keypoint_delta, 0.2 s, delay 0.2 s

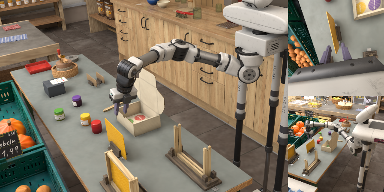R -159 755 1379, -22 96 17, 85 11 51, 32. Base. Camera 988, -3 45 89, 100 7 0

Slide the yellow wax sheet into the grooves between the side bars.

R451556507506495550508481549 B500500500
